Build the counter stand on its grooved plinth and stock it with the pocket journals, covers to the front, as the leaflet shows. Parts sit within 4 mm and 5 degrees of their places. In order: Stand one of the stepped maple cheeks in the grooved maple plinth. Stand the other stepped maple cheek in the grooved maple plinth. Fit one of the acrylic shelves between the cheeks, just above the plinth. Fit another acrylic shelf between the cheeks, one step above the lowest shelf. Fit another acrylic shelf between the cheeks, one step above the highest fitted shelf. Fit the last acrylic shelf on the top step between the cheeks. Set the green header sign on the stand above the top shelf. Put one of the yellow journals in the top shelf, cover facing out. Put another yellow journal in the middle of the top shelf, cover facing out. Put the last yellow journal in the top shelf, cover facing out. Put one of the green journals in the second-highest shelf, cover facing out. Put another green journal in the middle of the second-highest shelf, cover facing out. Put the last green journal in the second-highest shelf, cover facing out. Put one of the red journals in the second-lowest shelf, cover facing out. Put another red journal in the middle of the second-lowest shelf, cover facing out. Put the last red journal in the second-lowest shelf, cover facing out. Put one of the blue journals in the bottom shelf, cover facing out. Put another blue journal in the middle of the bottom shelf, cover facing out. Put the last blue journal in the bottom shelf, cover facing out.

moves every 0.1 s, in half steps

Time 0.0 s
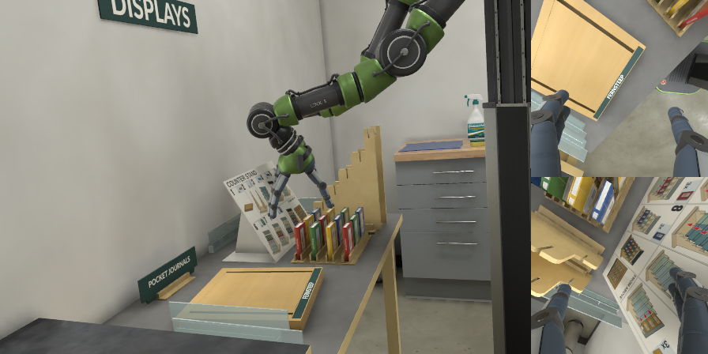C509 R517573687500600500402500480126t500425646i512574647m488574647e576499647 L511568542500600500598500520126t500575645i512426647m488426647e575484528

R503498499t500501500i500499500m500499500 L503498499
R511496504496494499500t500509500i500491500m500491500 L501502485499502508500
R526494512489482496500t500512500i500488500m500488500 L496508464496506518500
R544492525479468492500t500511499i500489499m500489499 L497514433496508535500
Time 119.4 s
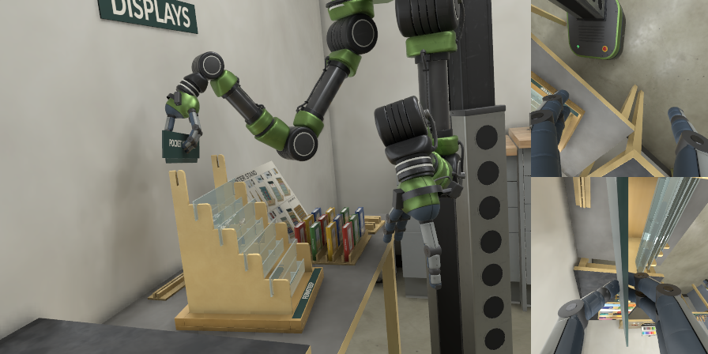C509 R442522557496588453599498488000t500494645i512509646m488510646e515534607 L553575455495597525520526405126t500575645i512426647m488426647e590555525

R564450453511524483500
R543478469510522485500
R525494486
Rt500514493i500487494
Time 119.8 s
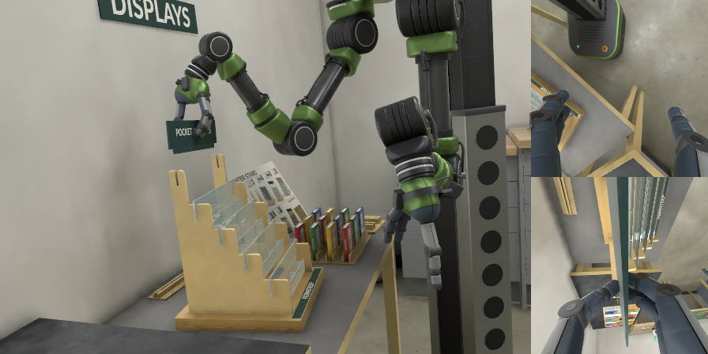C509 R450516550498591458597491476000t500494645i512509646m488509646e515530599 L553575455495597526520526406126t500575645i512426647m488426647e590555525

hold
R501498503501500498500
R501498503
hold
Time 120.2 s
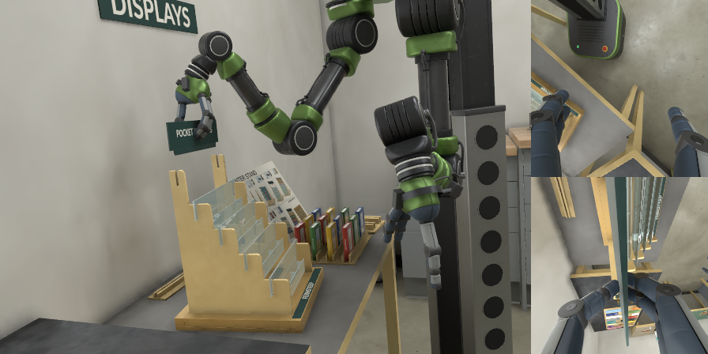C509 R450516550499591459596490475000t500494645i512509646m488509646e514530598 L553575455495597526520526406126t500575645i512426647m488426647e590555525

R501502503
R501516503
R500532504498498499500
R500538504
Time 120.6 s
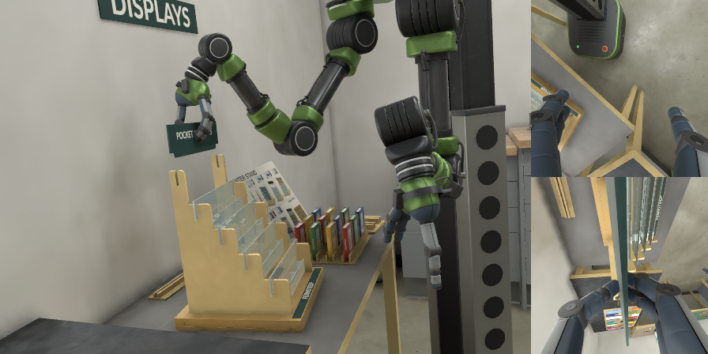C509 R450518550499591459596489475000t500494645i512509646m488509646e515531599 L553575455495597526520526406126t500575645i512426647m488426647e590555525

R502534505
R504524508
R505514510
R504508512
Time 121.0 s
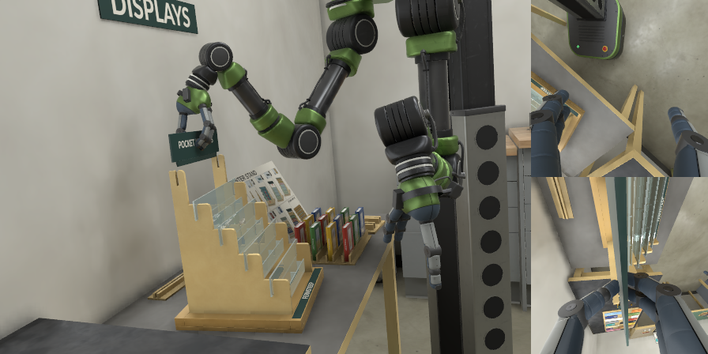C509 R450523551500591458596489476000t500494645i512509646m488509646e517533601 L553575455495597526520526406126t500575645i512426647m488426647e590555525

R504504512
R503506510
R504508508
R502510505501500498500
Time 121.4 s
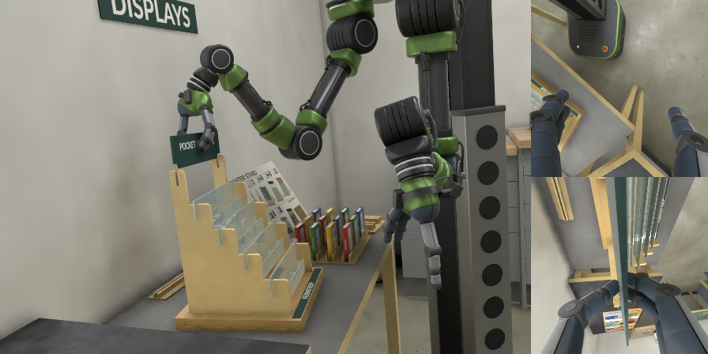C509 R451524552500591458596489476000t500493645i512509646m488509646e518534602 L553575455495597526520526406126t500575645i512426647m488426647e590555525

R503510503503500499500
R503512499
R501514496504500500500
R500516494505500498500
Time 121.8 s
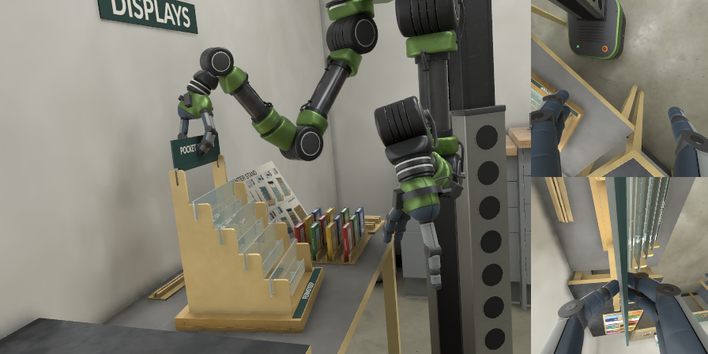C509 R451527552500591460596489476000t500493645i512509646m488509646e519535602 L553575455495597526520526406126t500575645i512426647m488426647e590555525

R500516496507500498500
R500522496
R501530498
R502538501
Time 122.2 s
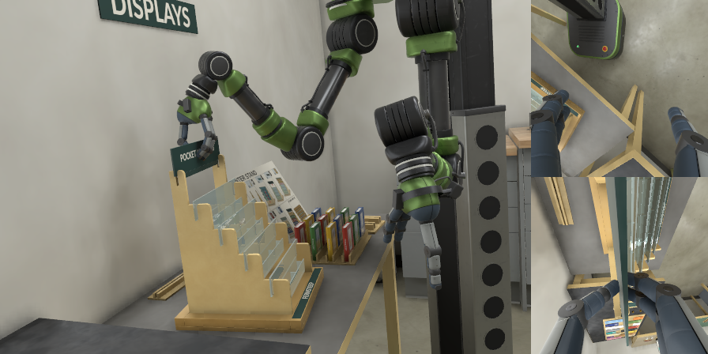C509 R450529551501593462596489475000t500493645i512509646m488509646e520535602 L553575455495597526520526406126t500575645i512426647m488426647e590555525

R503538503
R503528503
hold
hold
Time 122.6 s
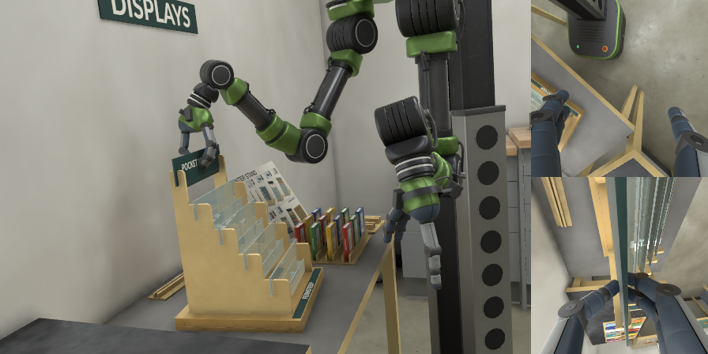C509 R450535551501593462596489475000t500494645i512509646m488509646e522537603 L553575455495597526520526406126t500575645i512426647m488426647e590555525

hold
Rt500510495i500490495m500491496
R501498503t500504499i500497499m500497499
R501496503t500499500i500501500m500501500
R501490503t500498500i500502500m500502500 L501498503
R502472501t500497500i500503500m500503500
